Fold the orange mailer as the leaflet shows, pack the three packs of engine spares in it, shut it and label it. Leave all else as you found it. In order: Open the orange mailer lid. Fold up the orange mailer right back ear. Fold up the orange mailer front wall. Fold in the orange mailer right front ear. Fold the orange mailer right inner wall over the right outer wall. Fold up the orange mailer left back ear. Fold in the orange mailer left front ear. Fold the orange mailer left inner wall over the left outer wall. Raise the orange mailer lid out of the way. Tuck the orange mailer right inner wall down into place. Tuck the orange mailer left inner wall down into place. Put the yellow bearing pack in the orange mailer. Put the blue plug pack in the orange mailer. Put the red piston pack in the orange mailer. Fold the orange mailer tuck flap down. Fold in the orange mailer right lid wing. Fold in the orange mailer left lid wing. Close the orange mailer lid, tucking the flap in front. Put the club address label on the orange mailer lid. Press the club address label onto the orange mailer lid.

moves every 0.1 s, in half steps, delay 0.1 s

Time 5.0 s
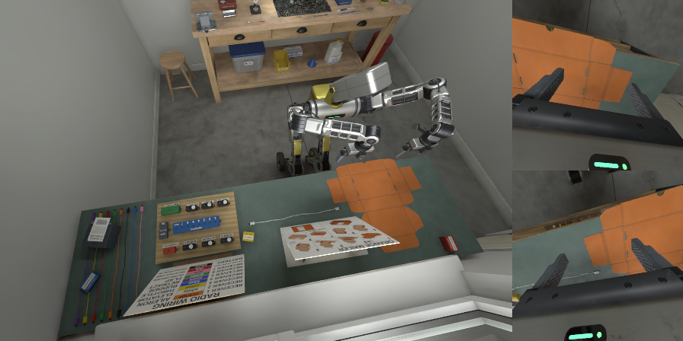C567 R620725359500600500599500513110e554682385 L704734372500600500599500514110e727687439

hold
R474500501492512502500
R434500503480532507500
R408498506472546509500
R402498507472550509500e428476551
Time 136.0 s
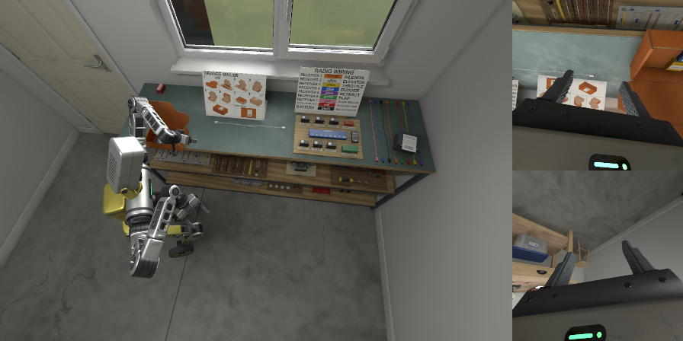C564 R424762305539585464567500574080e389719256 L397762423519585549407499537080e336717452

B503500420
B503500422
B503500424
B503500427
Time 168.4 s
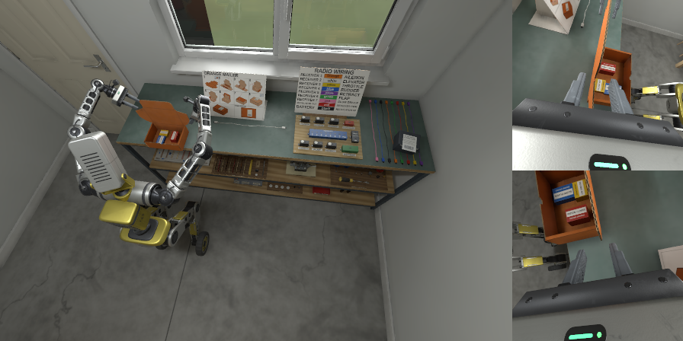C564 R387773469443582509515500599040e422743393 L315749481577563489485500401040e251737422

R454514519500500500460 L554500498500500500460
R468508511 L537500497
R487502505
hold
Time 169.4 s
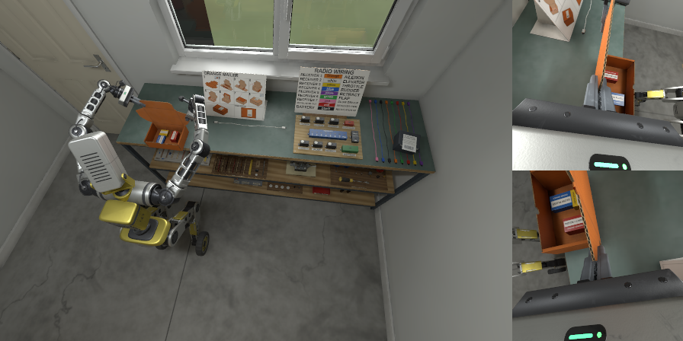C564 R380775472443582509516500599002e418744397 L324749481578563494485509401002e254736422

L505510490556502491500e414490463
L507510489561502491500
L507512489563500492500
L507514489563500492500
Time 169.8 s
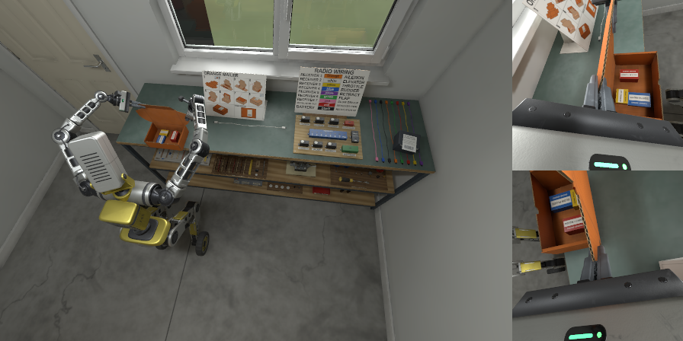C564 R380775472444582509516500599002e418743397 L323750479582555519487549414002e236733414

L507514491563502492500
L507516491562502490500
L507516491562502490500
L508516493561502491500
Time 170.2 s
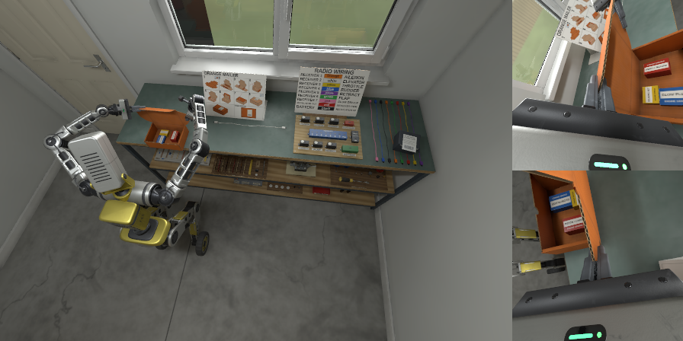C564 R380775472444582509516500599002e418742397 L323752477585534541493584445002e223738408

L509518495561502491500
L509518495561502493500
L508518497559502494500
L510518499559502492500
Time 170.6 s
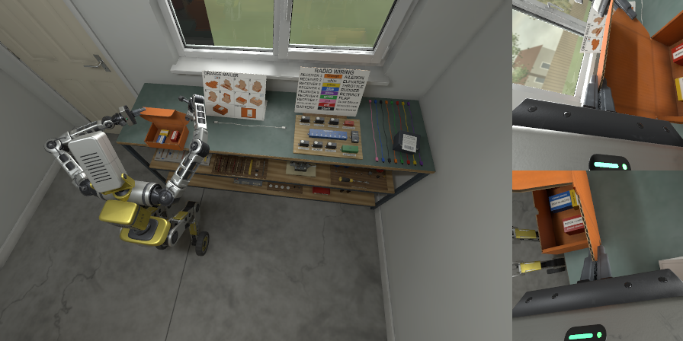C564 R380775472444582509516500599002e418742397 L323754476586507551499599489002e217746407

L508518499559502492500e497598522
L507518502559500494500
L508518504559500494500
L507516502551500495500
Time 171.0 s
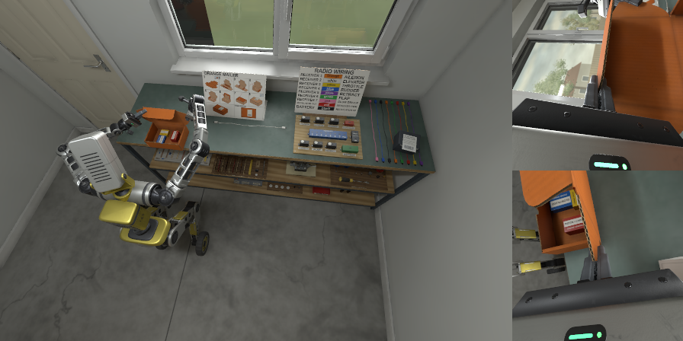C564 R380775473444582509516500599002e418742397 L323756476585478547506594534002e215765410

L508512499527500499500
L508508499501500502500
Re497500503 L508500499468500505500e494480494
L506496498444500509500e486460486
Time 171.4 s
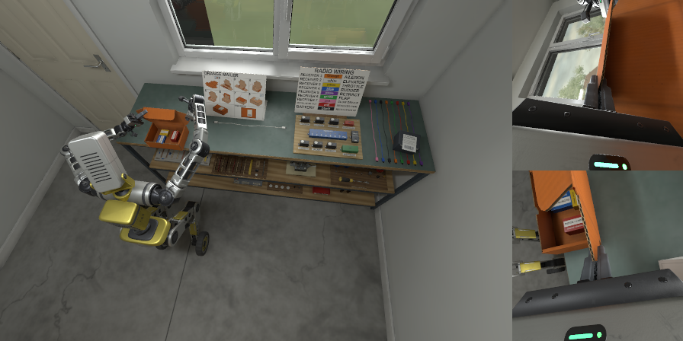C564 R380775473444582509516500599002e418742397 L323757476585470544507588546002e217769412

L507494495436502512500
L508494497436502510500
L508494497436502510500
L508494497442502510528
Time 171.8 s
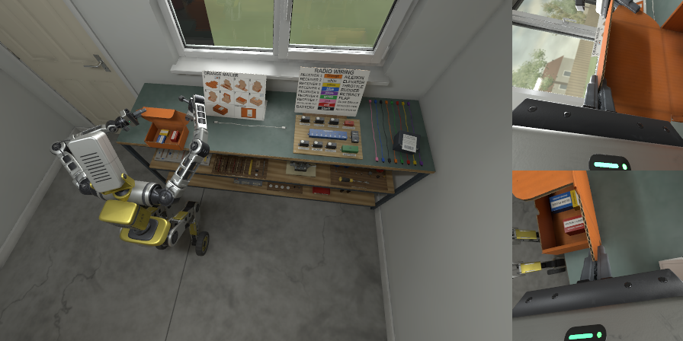C564 R380775473443582509516500599002e418743397 L323754476586499551501600501002e215756409

L508498497464500506500
hold
L500500500
L490500501496500499500
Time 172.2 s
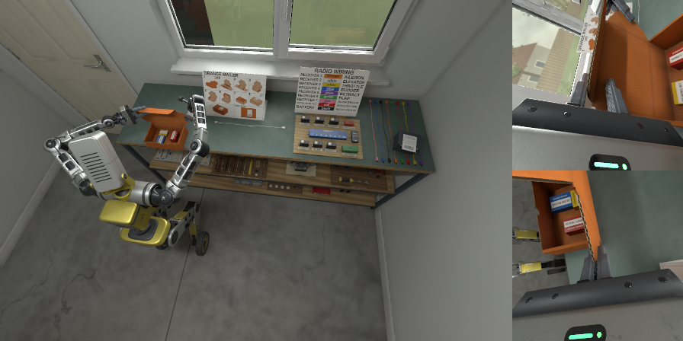C564 R379775472443582509515500599002e418742397 L324754476586514549497598479030e218744407

L452498509478500504500
L421496516460500508520
L420502514448494510500
L435510508445490513500
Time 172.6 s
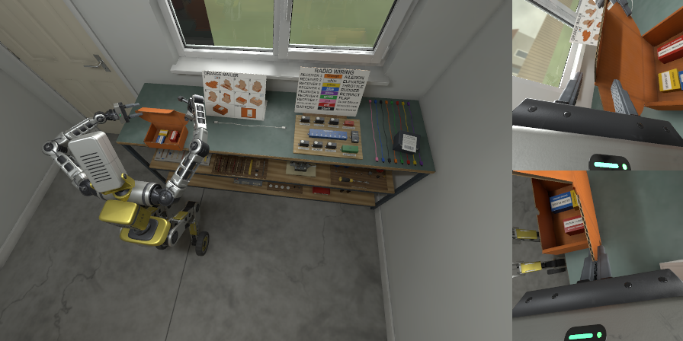C564 R379775472443582509515500599002e418742397 L312753478585527546494591459050e214747404

L445514507444486516500e511458488
L447518506443484518500
L451516505443484518500
L455520503444484516500
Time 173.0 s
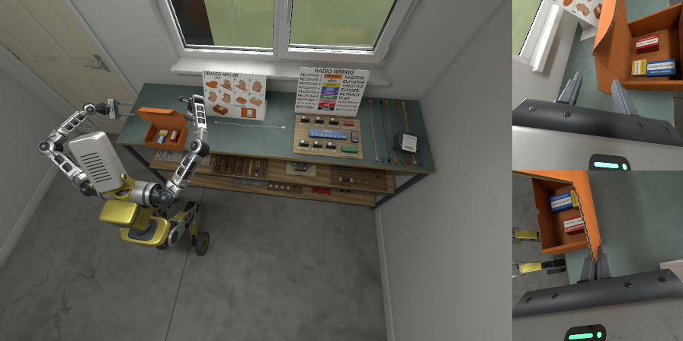C564 R379775472443582509515500599002e418743397 L300756479576554537491564424050e215740402

L460526501445486518500
L471534502443486518500
L490552501443484518500
L507564502447486517490e562494544
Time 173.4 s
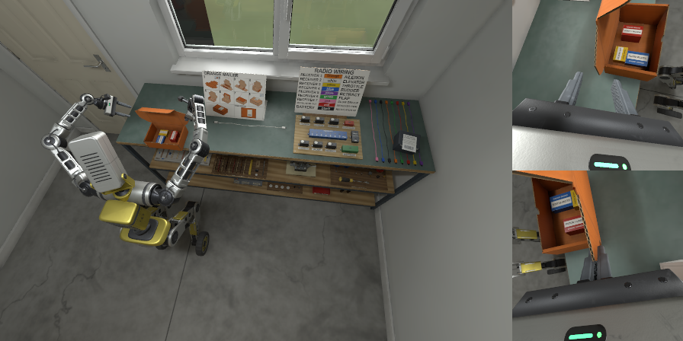C564 R379775472443582509515500599002e418743397 L293763480564575517495525403050e223735407

L527556505462490512500
L543540506477494506500
L551526507
L552516509498500501500
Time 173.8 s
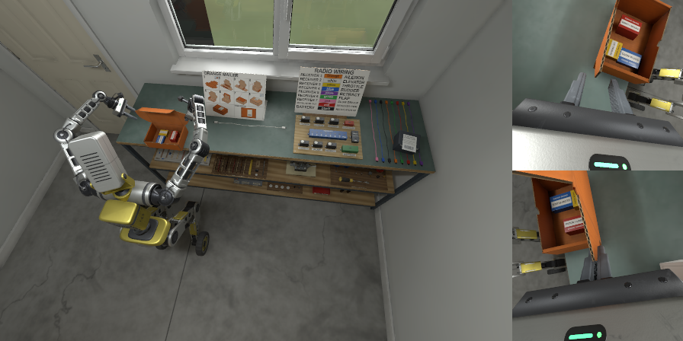C564 R379775472443582509515500599002e418742397 L300774481558582500501499400040e236735415

L532508506
hold
L500500500
hold
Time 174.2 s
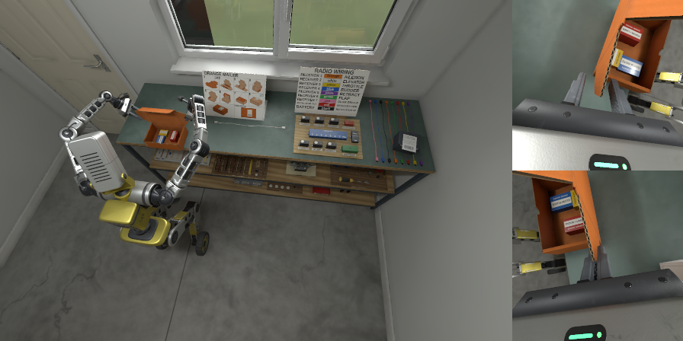C564 R379775472443582509515500599002e418742397 L305775482558582500501499400040e240736418

hold
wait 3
L497500499500500500460
hold
L498500501502498499500
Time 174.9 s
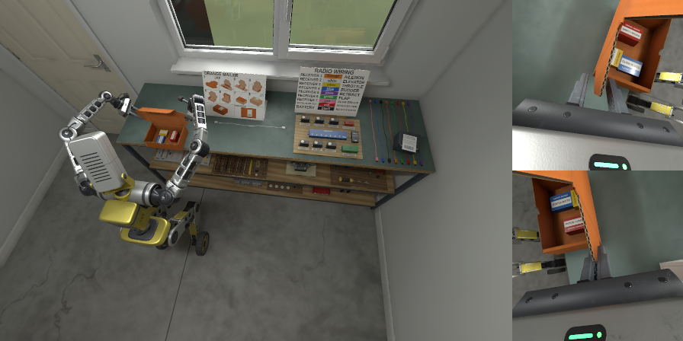C564 R379775472443582509515500599002e418742397 L305775482558582500501499400017e240736418

R499500498500504500500 L498500501503496501500
R495500491502524499500 L499500492503478501500
R492502484504544499500 L500502483504458499500e452480462
R488502477506554500500 L504502475504450499500e449484459
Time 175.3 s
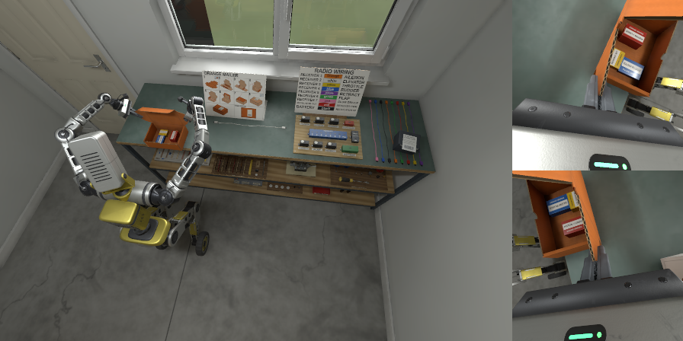C564 R379775471445582517527499596002e421741394 L305775481557582508513501401002e237734416

R486502478504556501500 L506502476504448499500e457486462
R484502480504556501500 L509504478504448499500e469482466
R483504481507556502500 L511504477506448498500e484478472
R483504481507558502500e500462460 L513504478505448496500e498474475
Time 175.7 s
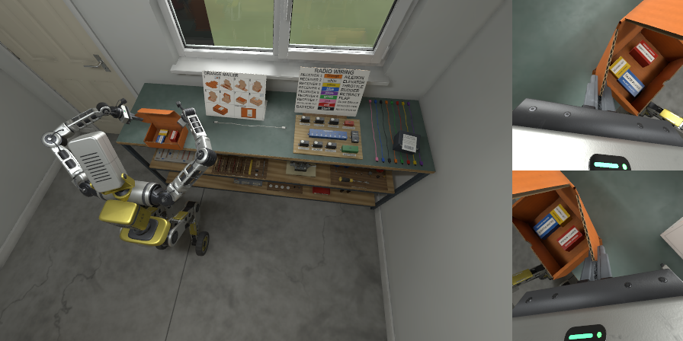C564 R376775467456580542565495576002e430735380 L306776476550579534551505414002e227730407

R483504481505556502500e494470472 L514504480505448496500e508472480
R482506485506556504500e489476487 L515506482506448494500e519470487
R479506488508556504500e485482501 L515506484508448493500e526472495
R479506488508556504500e475480513 L518506485508448493500e534480507
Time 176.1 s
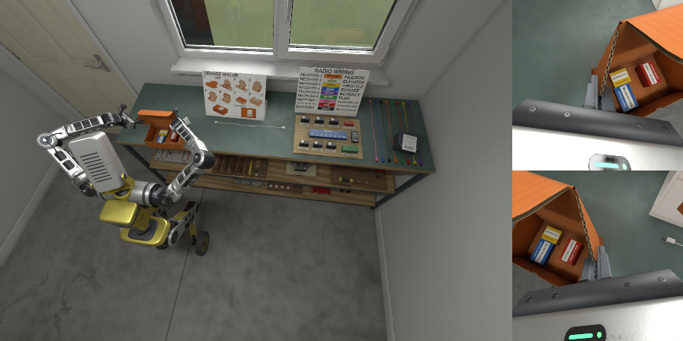C564 R372776463477575562591494541002e430728372 L308776471536575556580506441002e228724402

R478506491508556506500e460468519 L519506487507448491500e540488518
R478506493509556507500e445460524 L519506489507450489500e546492522
R480506497509556507500e436460529 L519506493509452488500e556486520
R484510502515548507500e437470531 L517512500517460488500
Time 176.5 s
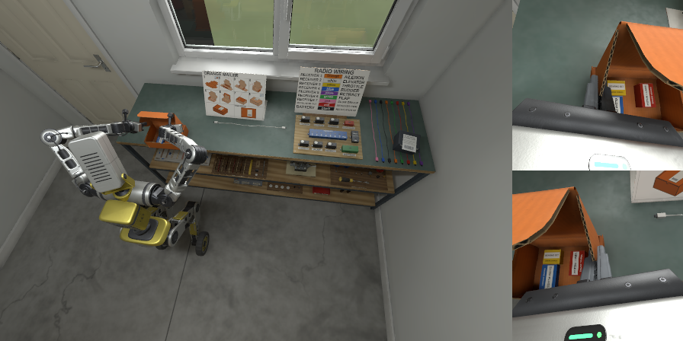C564 R368777461501569572600498500002e422722375 L312777468516569570597502476002e237721404

R487516507525538504500 L513518508529472487500
R495524517538522499500e469512543 L507526519541486490500
R503532527547506494500e494544553 L504532528550496493500
R510532528546492486500e509556550 L501532532549508500500e509552548
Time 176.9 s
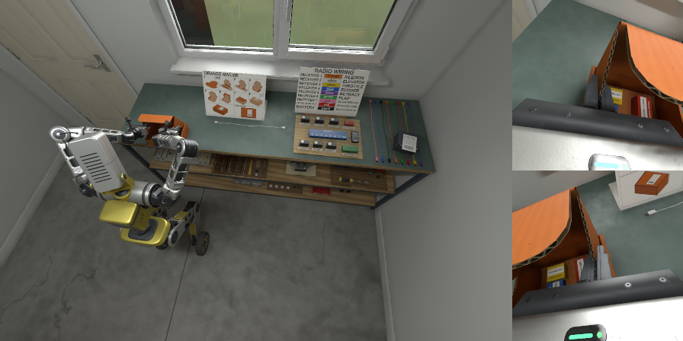C564 R365781463517550585598504478002e412719383 L314781470508549587600497492003e247719408

R513528525539482480500e524562538 L496530529543518506528e486562543
R508514516524486483500e520542520 L494518519525516504500
Re505516509 L498508505507506502500
R501498502
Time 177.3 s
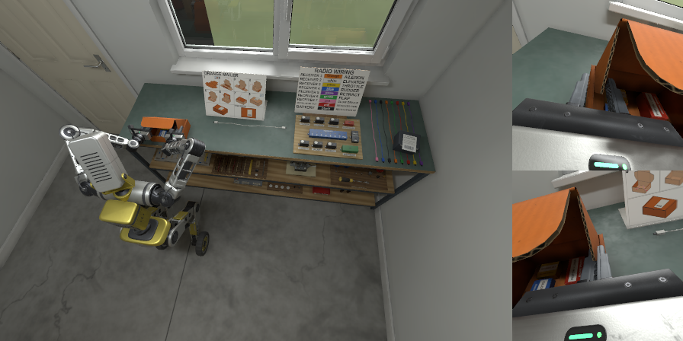C564 R368786467512527596599498488002e416731391 L314786475517526595598502482031e247729416

L499500498
L497498480
L492498454
L490498442
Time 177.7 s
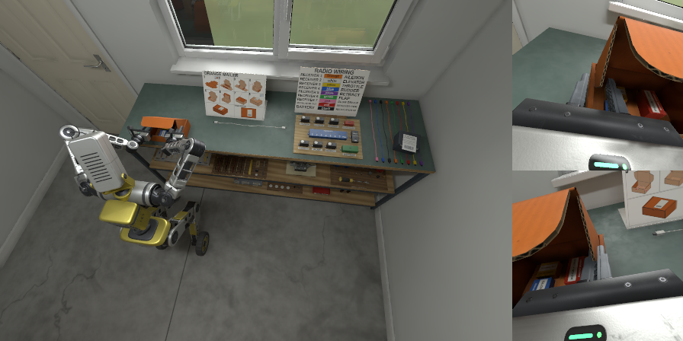C564 R368786467512527596599498488002e416731391 L313786471517526595598502482031e246729416

L489496445501502502500
L467490467493512511500e437494467
L443482495485524522530e373508437
L438474510478534533500e353524414
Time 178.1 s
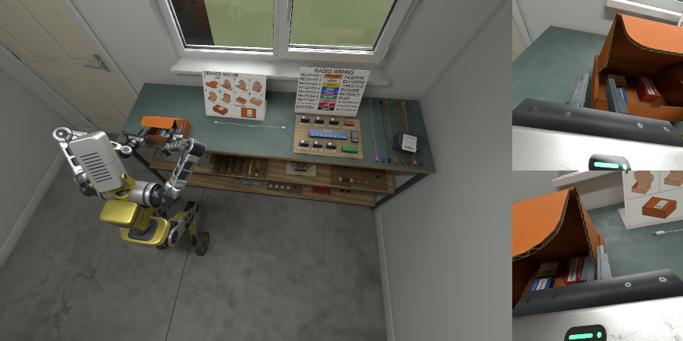C564 R368786467512527596599498488002e416731391 L308784462521531593597507476036e240728412

L447470512475542537500e387510404
L466470512479540531500
L480472509484534527500
L484476510484530527500e501468461
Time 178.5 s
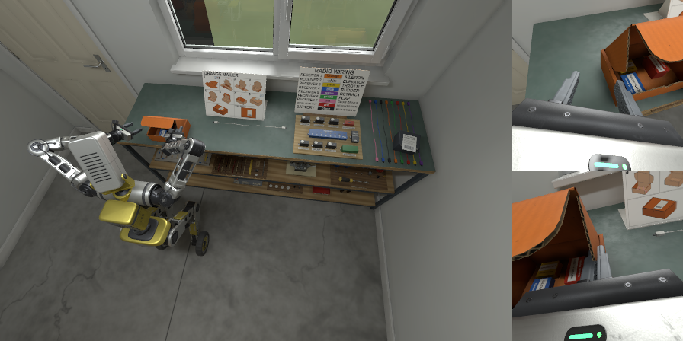C564 R367786467512527596599497488002e416731391 L298778465535551578582523448061e216729394

R500500500 L486474509483528525500e501482478
L493472509482530528500e501500502
L498470507482532528500e503514520
L506466504479534531500e513516536
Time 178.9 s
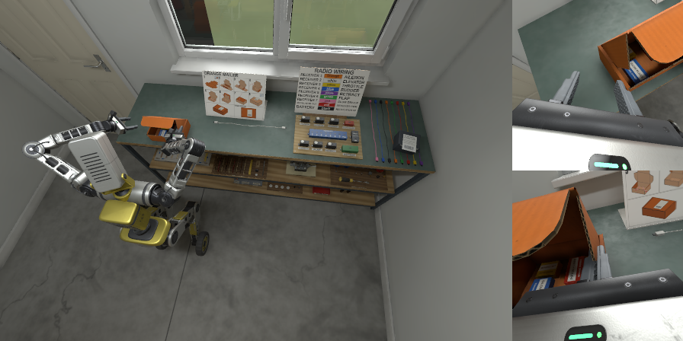C564 R367786467512527596599497488002e416731391 L295771467539567563564530429061e216725389

L524452502475542537500e544500557
L547438500472550542500e583476566
L561436497472552542500
L568442495472548542500
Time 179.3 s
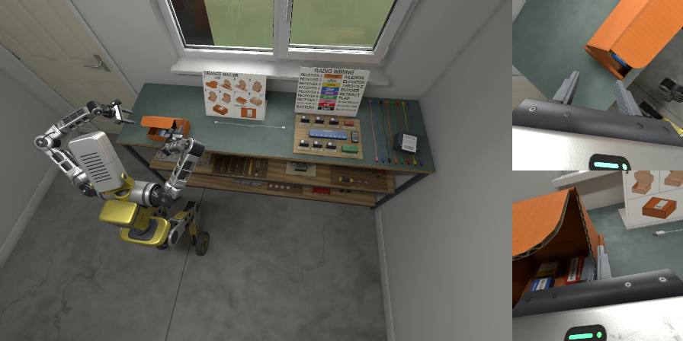C564 R367786467512527596599497488002e416731391 L302760468534587536528527408061e226724400

L581460495479540535500
L595480494484532527500
L602502493486524520500
L602518493489518517489
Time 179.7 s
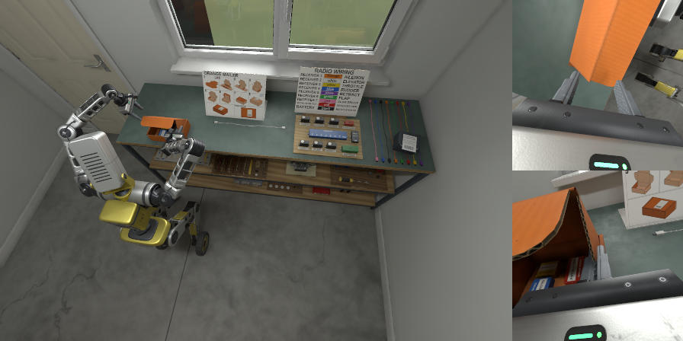C564 R367786467512527596599497488002e416731391 L321753466518597513495514401061e256720411

L585532493494512513500
L562542495498508507500
L537552497499504503500
R500500500503500501528 L521556499e500508506
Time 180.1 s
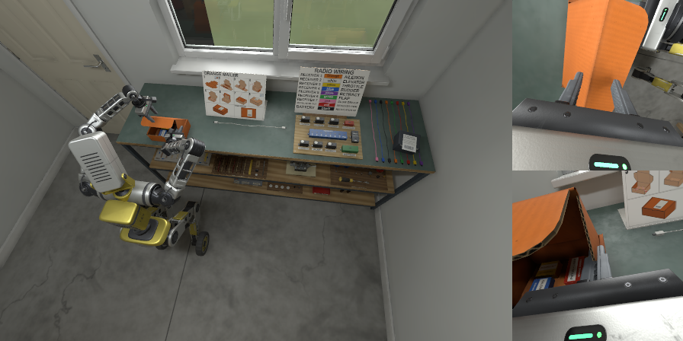C564 R367786467512527596599497488002e416731391 L338761464511599507485509401050e278724415

L508536499e492502503
L502512499
R500500500
R499500496
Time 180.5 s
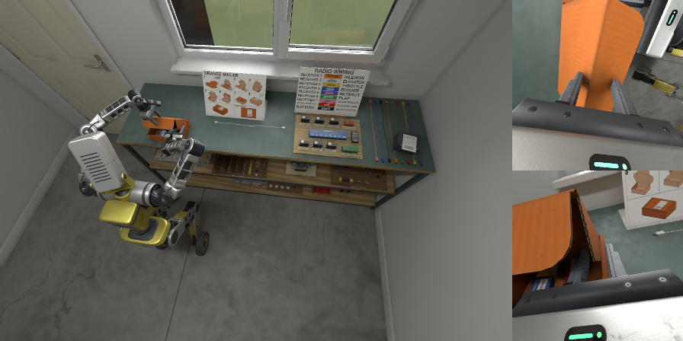C564 R367786467512526596599498488030e416731391 L340767464511599507485508401050e278726416

R496498476
R493498451
R492498441e500488489
R496498446496498501470e507488485
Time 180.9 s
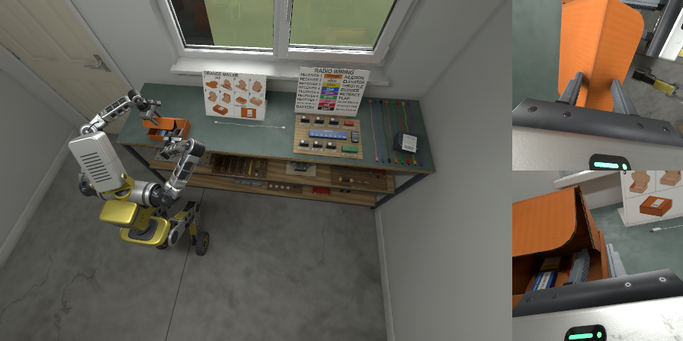C564 R366786460512526596599498488030e417731390 L340767464511599507485508401050e278726416

R516494467482490509500e564510447
R538488488468480518500e614534402
R546488498461472522500e611548388
R534490505462472524500e579550412
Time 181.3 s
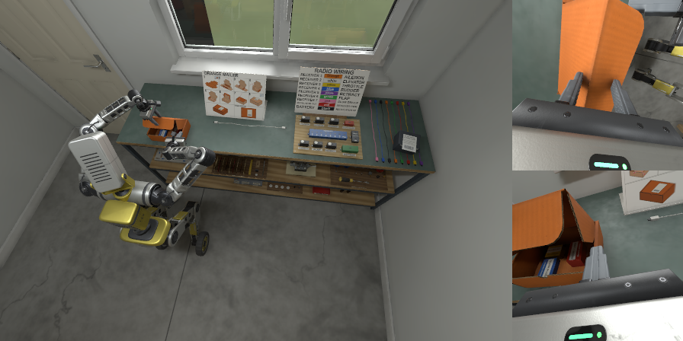C564 R371784454500542591600506498000e429733379 L340767464511599507485508401050e278726416

R505506526464474524500e534538471
R482522545467476520500e499516520
R480518535481484511500
R491506512
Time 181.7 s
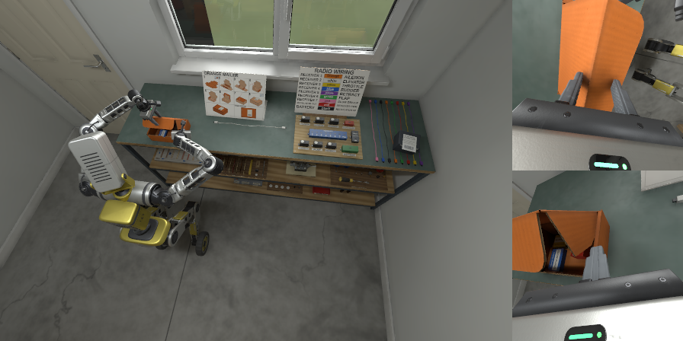C564 R372786460476561575597523512000e439740370 L340767464511599507485508401050e278726416

hold
hold
R495512504500502500500
R493522509
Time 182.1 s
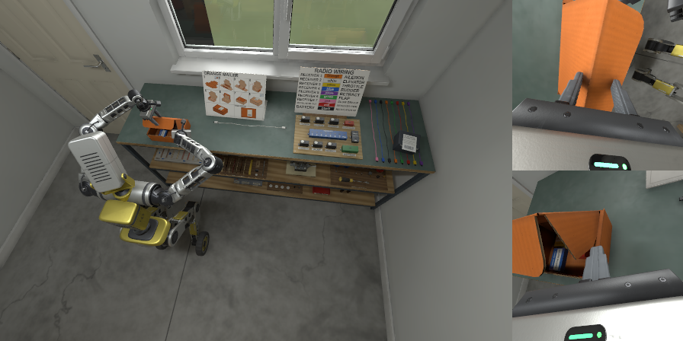C564 R371786461475562575596523513000e438740372 L340767464511599507485508401050e278726416

R494528506500502500500
R499528503 L501502502500500500497
R500520500 L501512508504502499500
L502522516508502499495
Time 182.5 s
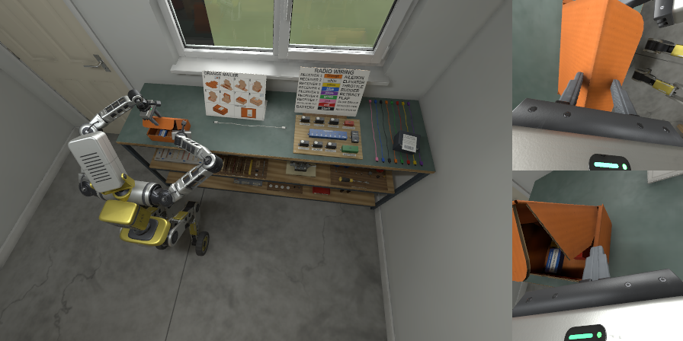C564 R370791462476561576596524512000e437742375 L340767464511599507485509402047e278726416

L501528515508502499500
L501528508508500499500
R500514500496500499500 L499528504510500499500
L498528501512500498500
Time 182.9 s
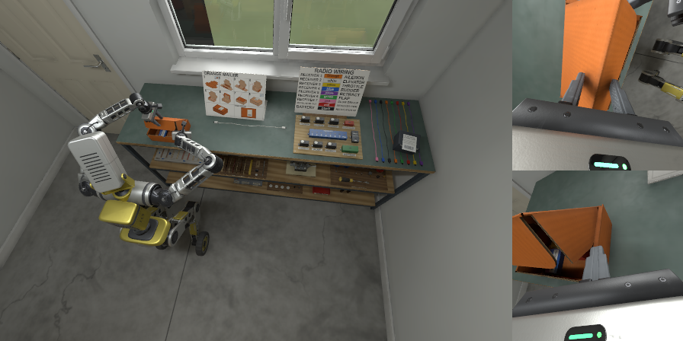C564 R370791462476560576596524512000e438743375 L340772466512598513484515402044e276726417

L497526499514500497500
L499524498514500497497
L499524498516500498500
L499524498515500499500
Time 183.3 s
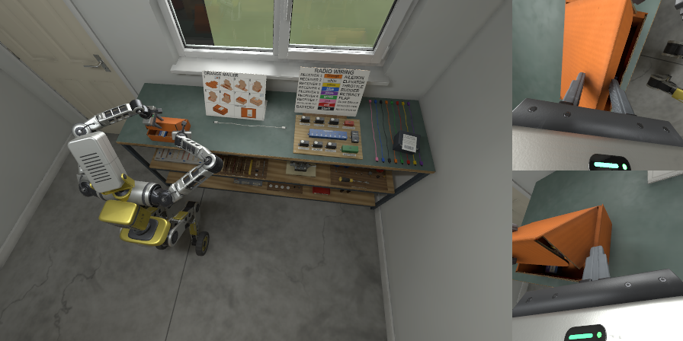C564 R370791462475560576596524512000e437743375 L340776465514596524485526405042e270724416

L499524498514500497500
L499522498514500497500
L499522498512500498500e491486486
L499520498512500498503
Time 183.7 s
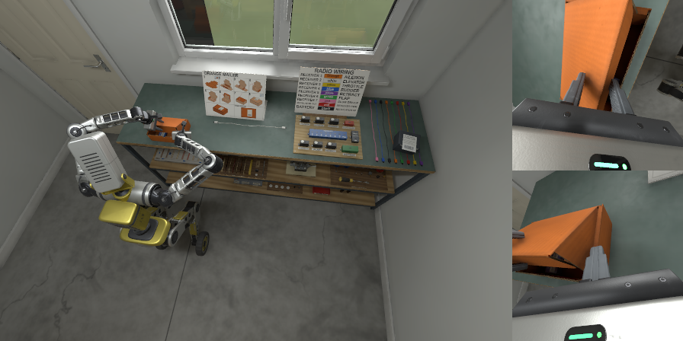C564 R370791462475560576596524512000e437743375 L339780463516593534485537408042e267721414

L499520498510500499500
L499518498508500497500
L499518498506500498500
L499518498504500499500
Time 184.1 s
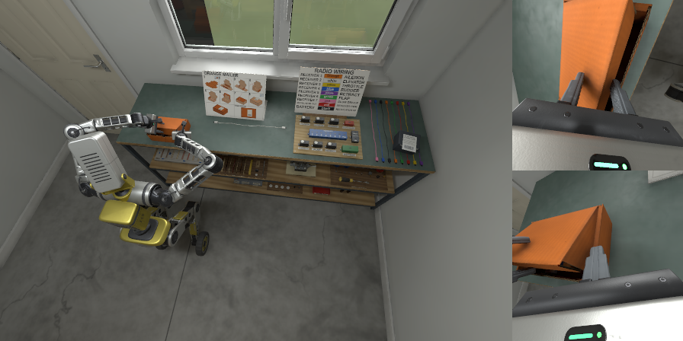C564 R370791462475560576596524512000e437743375 L339783462517589541486544411046e265718411

L499514498502500499500
hold
hold
hold
L500506500498500501514
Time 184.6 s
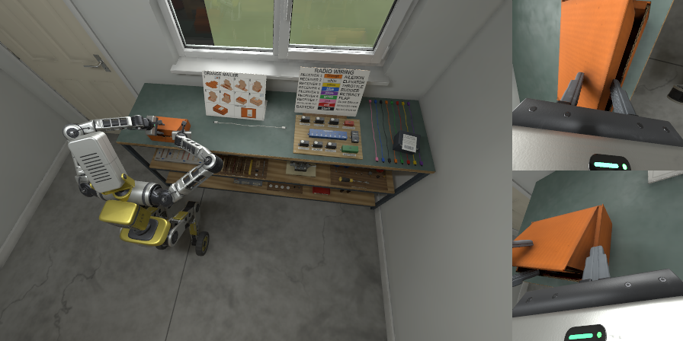C564 R370791462475560576596524512000e437743375 L339784461518588543486546412046e265718411

L499508496499500503500
L498510494497498503500
L498508494497498503500
R502514499 L499510490
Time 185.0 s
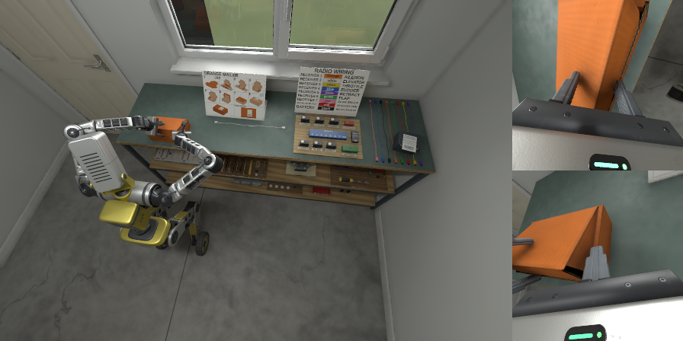C564 R370791462475561576596524512000e437743375 L339785461516589543486545412061e265718410

L498510488497498503500
L499510490497498503500
L499512490497498503500
L498512488497500503500
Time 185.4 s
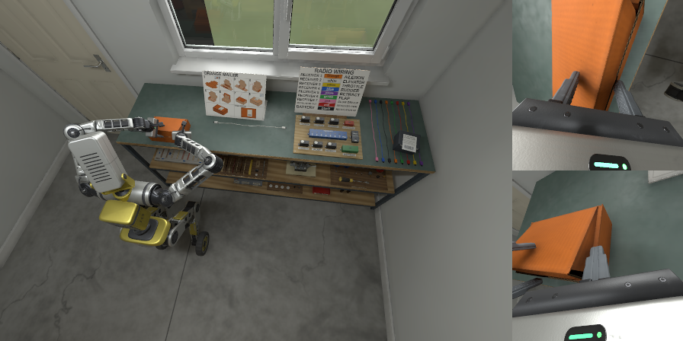C564 R370791462475560576596524512000e438743375 L339786459514590542486544411061e266717410

L499512490495500504504
L499512490489500504500
L500514489484500503500
L500516489482500502500
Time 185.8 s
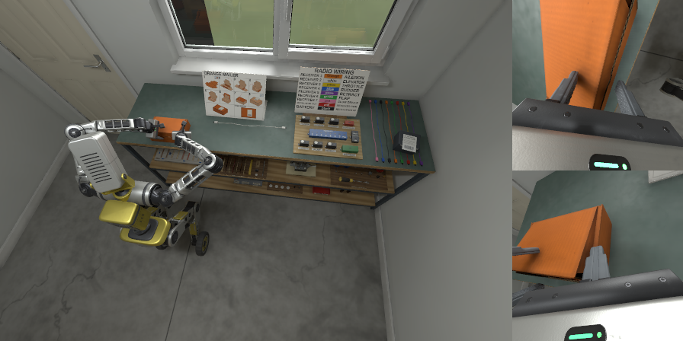C564 R370791462475560576596524512000e438743375 L338789456511592537485539409065e267718411

L499516492480500503500
L500514494480500503500
L500514494482500502500
L500516494482500502500
